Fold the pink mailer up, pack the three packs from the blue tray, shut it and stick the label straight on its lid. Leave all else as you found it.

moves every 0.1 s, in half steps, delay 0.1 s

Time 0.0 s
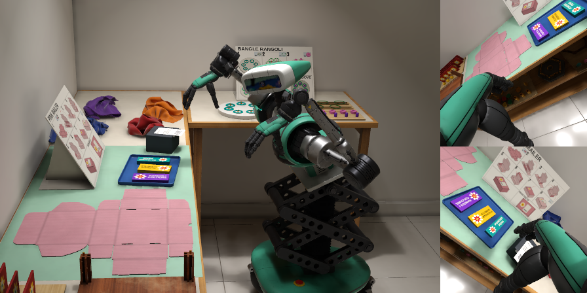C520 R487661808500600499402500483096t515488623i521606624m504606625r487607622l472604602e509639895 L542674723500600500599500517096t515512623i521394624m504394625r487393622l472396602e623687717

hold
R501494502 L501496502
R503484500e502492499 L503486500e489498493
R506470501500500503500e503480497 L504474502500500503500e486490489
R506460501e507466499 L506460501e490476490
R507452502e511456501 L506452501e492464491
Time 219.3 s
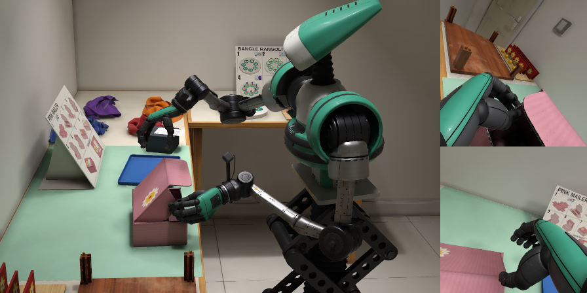C520 R456660690494597477401496510060t515509624i521584625m505585625r488585621l473587609e513652770 L473686641404525513513500599000t514460624i520447625m503447625r488452620l472449609e587693611

R546520407533462476500
R548540425518480488500
R540552452
R522548479
R505532495
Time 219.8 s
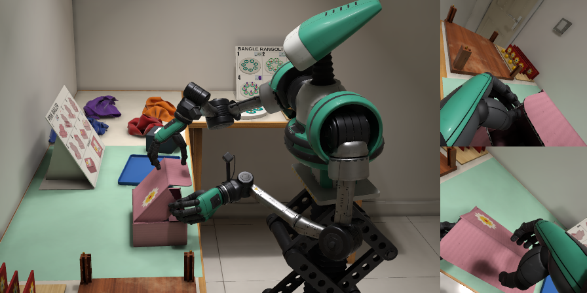C520 R469667671513599503402513485060t515509624i521584625m505585625r488585621l473587609e504651750 L473686641404525513514499599000t514460624i520447625m503447625r488452620l472449609e587693611

hold
Ri500500501m499499500
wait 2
L498498500t502484494i500510496m501506497
Lt501494498i500503499m500502499
Rt500501500 L498496500t500501500i500499500m500499500r500499500l500499500
Rm500498500 L502494502t500501500m500499500r500498500l500498500
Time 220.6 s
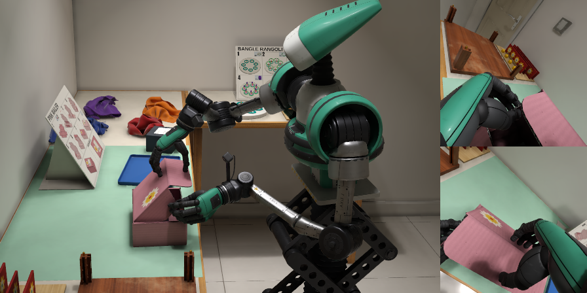C520 R469671670512599502402512485061t515509624i521585626m504585625r488585621l473587609e505653750 L473686641404526513514499599000t514461624i521447625m503447626r488452620l472449609e587693611

L519490502t500501500i500498500m500498500r500497500l500497500
Ri499499499 L539486501t500502500i500498500m500498500r500497500l500497500
L551486500t500506500i500494500m500493500r500492501l500494500
Rm501499500 L552486492t501509500i500490500m500490499r500487501l500490500
L533488456i500492500r500487501
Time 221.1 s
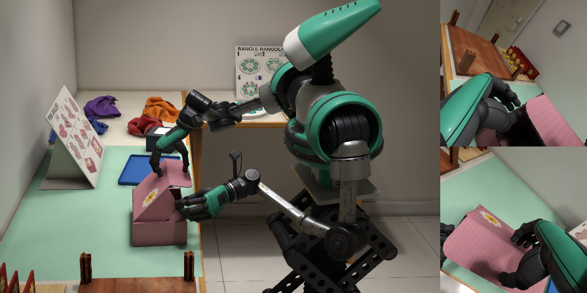C520 R469671670512599502402513485060t515509624i521584625m504584625r488585621l473587609e505653750 L479683642404526514514499599007t513464624i521442625m503443626r488448620l472445609e592692610

L508490420498502498500t501504500m501496500l500492500e525478431
R500502500 L480488406494514491500r500496501l500494500e507468406
Ri501500501 L458484417490528484500e486458396
L436482443486542476500e458452399
L421480467483550471500e431448405
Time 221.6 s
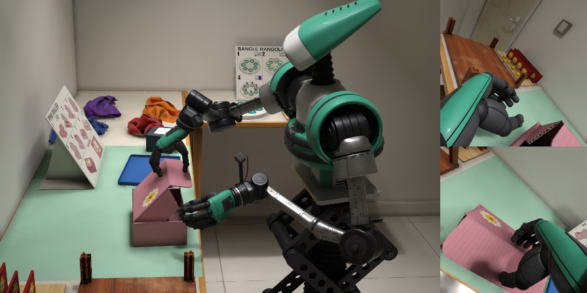C520 R469671671512599502402513485060t515509624i520584625m505584625r488585621l473587609e505653750 L480681626408532522523502597022t515471624i521435625m504435625r488434622l473433609e597686592

Rm499499500 L412482483481554470500e412440411
R500500500500500498500 L409482488481554470500e402430422
L408484490481554470500
L408486492481554470500
L411492504483554469500
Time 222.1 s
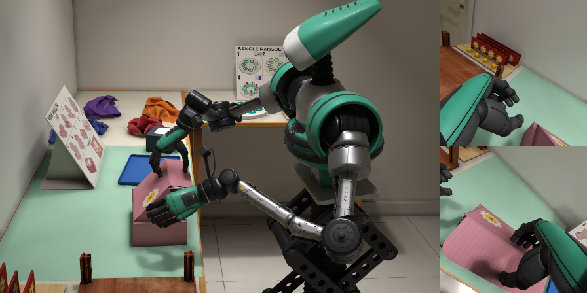C520 R469671670513599502402513485060t515509624i521584626m504584625r488585621l473587609e505653750 L458678621440560553568502574022t515471624i521435625m504435625r488434622l473432609e572667569

L414498518482554467500
Ri500500499 L421510539480556468500
L431520555481556470500
L437526566481556470500
L442528569481554470500
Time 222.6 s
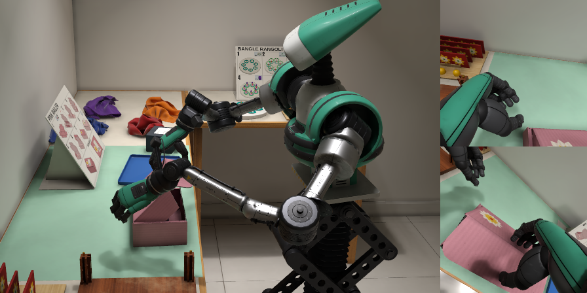C520 R469671670513599502402513485060t515509624i521584625m504584625r488585621l473587609e505653750 L441680625482578561591489540022t515471624i521434625m504435625r488434622l473432609e549658573

L450528569481552472500
Rm501500500 L458530567482548475500
Ri500500501m501500501 L467532571485538481500
L480540583489526486500
L492548592492514492500
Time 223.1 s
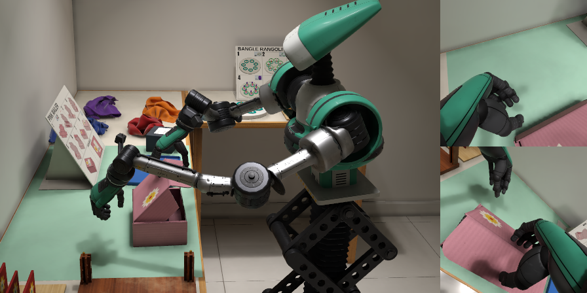C520 R469671670513599502402513485060t515509624i521584625m504584625r488585621l473587609e505653750 L429687641526583549595469502022t515471624i521434625m504435625r488434622l473432609e523647598

L502552596
L503542575
L503524540498500502500
Rm500499499
hold
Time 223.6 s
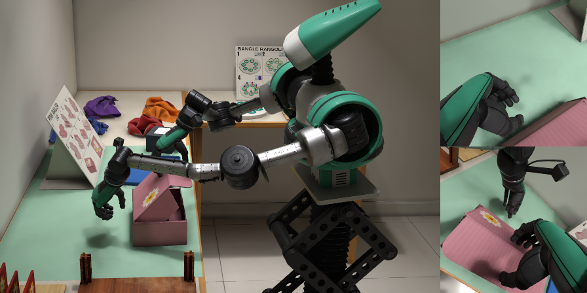C520 R469671671513599502402513485060t515510624i521585626m505585626r488585621l473587609e505653750 L428697659532584544594466497022t515471624i521434625m504435625r488434622l473432609e518645615

Rm499499499
L502502502
R502502500 L507514511
R502502500498502502500i500499499 L514528517
R504504501 L525530519
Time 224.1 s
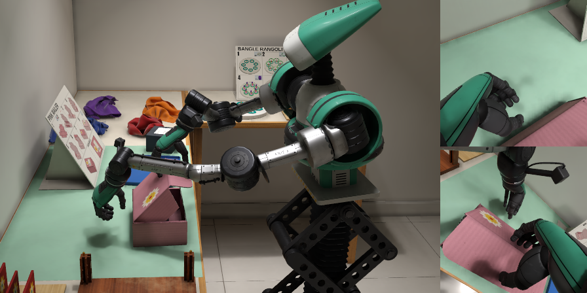C520 R469671670513599502402513485060t515510624i521585626m504584625r488585621l473587609e505653750 L429699660531584544594466497022t515471624i521434625m504435625r488434622l473432609e519647615

R504504501499502504500 L534524513
R506510501500502516500 L526512506
R508516500498500529500 L513504501
R509522502498500535500e518510533
R507526503496500536500i500501501m501500501e520510532 Lt500502501
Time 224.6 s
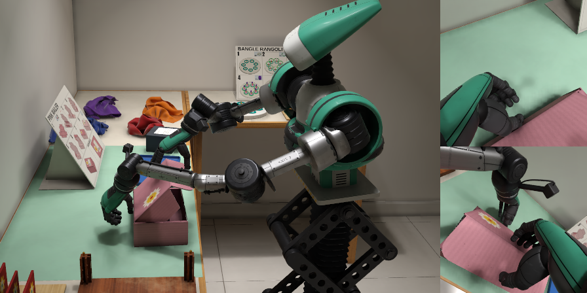C520 R470673670502600500401502486060t515509624i521584625m504584625r488585621l473587609e506655753 L434703663531584544594466497021t515470624i521434625m504435625r488434622l473432609e521652611

R500532500495500534500
R494536499497500530500
R483538498498500519500t500499500 Lt501502500
R472538496
R462534496500500492500 Lt501503500
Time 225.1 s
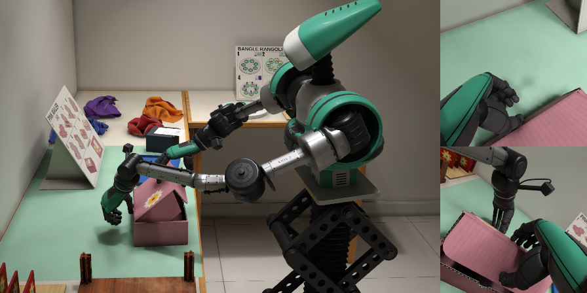C520 R468680670477597497404476486061t515509624i521585626m504584626r488585621l473587609e511658759 L434703663532584544594466497021t515470625i521434625m504435625r488434622l473432609e521652611

R460528497502500483500t501502501
R479528499500500498500
R504534501496500519500t501506501 Lt501504501
R522536505495500534500t501508501e528518524 Lt501504501
R526530504496502536500t500508500i500497500m500497499r500495500l500496500
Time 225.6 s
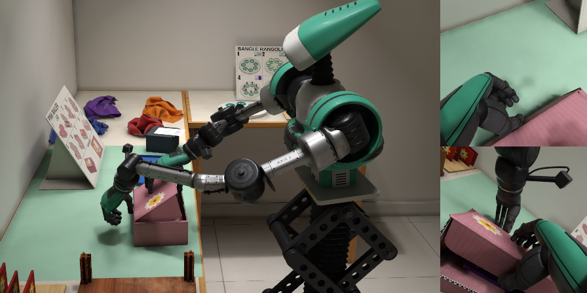C520 R463689670474597496404474486065t515505625i521585626m505585626r488585621l473587609e513661760 L434703663532584544594466497021t515471624i521434625m504435625r488434622l473432609e521652611

R517520502497500523500t500506500i500495500m499495499r500494500l500495500 Lt501504500
Rt500504500
Rt500504500r500499500 Lt500502500
Rm500495500 Lt499502500
hold
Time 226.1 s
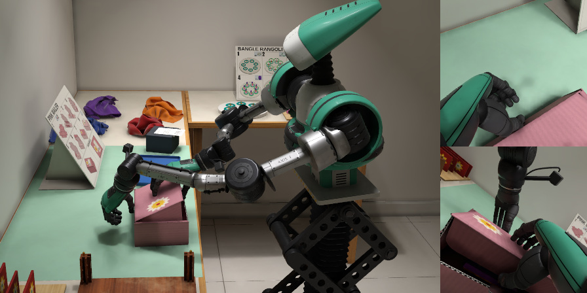C520 R465692670461592494409461487063t515507625i521585626m504585625r487582621l473582609e516662762 L434703663532584544594466497024t516473624i521435625m504435625r488434622l473432609e521652611

R504504501502502491500t500502500i500498500m500498500 Lt499501500
R510506500503502477500t500500501i500501500m500500499
R513506501505502460500t500499500m500501500r500501500l500501500 Lt499500500
R510500500505500443500t501500500i500501500r500501500l500502500
R506500501505500443500t500499500m500499501l500507500 Lt499500500
R504504499504500456500t500508500i500496500m500495500r500499500l500502500e481488480 Lt499500500
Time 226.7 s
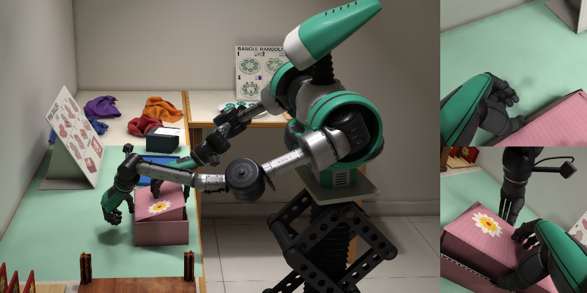C520 R468692670483599498402483487074t515501625i521589626m504591625r487583621l473583609e513661759 L434703663532584544594466497024t515473624i521435625m504435625r488434622l473432609e521652611

R504516499503500467500t500510501i500495500 Lt499499500
R504518499502500473500t500510501i500495500m500492500 Lt500499500
R504518501501500479500t500505500r500499500l500499500
R502510502501500487500t500496499i500505500m500501501r500507500l500507499
R502508502i500507500
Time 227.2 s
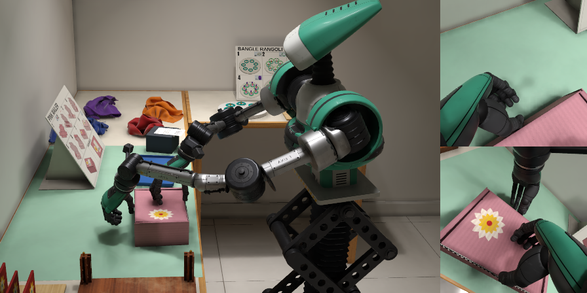C520 R469694670511599501402511487061t515510625i521584625m504587625r487582621l473585609e510660755 L434703663532584544594466497023t515472624i521434625m504435625r488434622l473432609e521652611

Ri499507500m500503501
Ri499507500l500501500
Ri500507499
Ri500507499e512526491
R498510500e528550477
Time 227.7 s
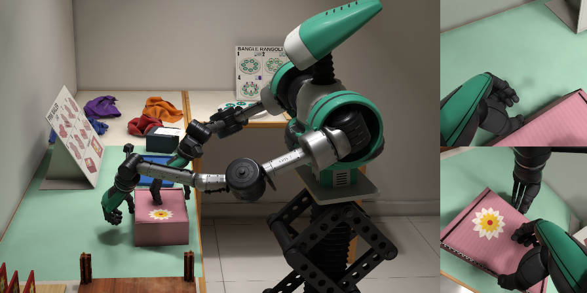C520 R470693670513599501402513486069t515505624i521588626m504589625r487589621l473592608e510660754 L434703663531584544594466497023t515472624i521434625m504435625r488434622l473432609e521652611

Re538562467
Re542560462
Re544558459
Ri500502500m500503501e545556455
R494490512t500506500i500494500m500495500r500494500l500495501 L499480496
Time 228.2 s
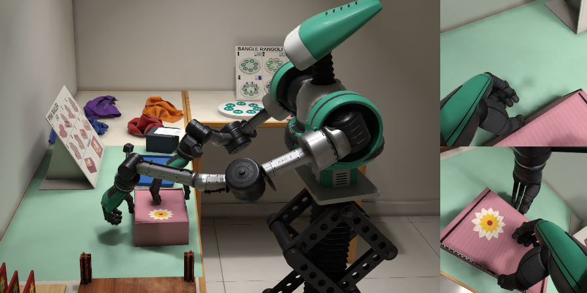C520 R470694670513599501402513486070t515505624i521591625m504589625r487589621l473592608e519673747 L434703663531584544594466497023t515472624i521435625m504435625r488434622l473432609e521652611

R490454527t500512500i500487500m500489500r500488500l500489501 L499440488e494480475
R477436552t500512500i500487500m500488500r500488500l500488500 L503418479499510504500e495474462
R469452581t500511500i500487500m500488500r500488500l499489500 L513426476495530513500
R462480601t500510500i500489500m500490500r500495500l499491500 L523448476493546522500
R457492608500500502500i500496500m500495500r500495500l500495500 L524456478494554526500
